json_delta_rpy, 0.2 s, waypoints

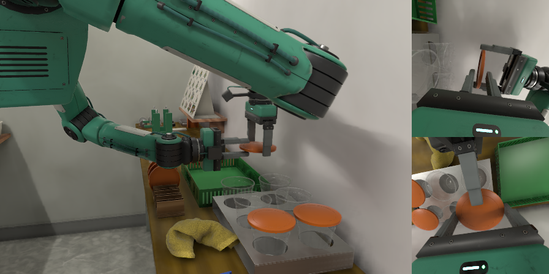R 617 11 211, 1 1 -100, 28 96 1, 102. L 577 23 210, 96 -30 0, 0 0 100, 26. Base. Camera 45 -685 452, 49 84 -23, 87 -50 0

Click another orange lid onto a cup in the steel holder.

{"right": {"position": {"x": -0.1, "y": 0.0, "z": 0.2}, "rotation": {"roll": 0.0, "pitch": -0.1, "yaw": 0.0}, "grip": 0.84}, "left": {"position": {"x": -21.5, "y": 9.5, "z": -0.8}, "rotation": {"roll": -0.6, "pitch": 1.0, "yaw": 0.0}}, "base": {"forward": 0.0, "left": -0.1, "turn_left": 0.0}}
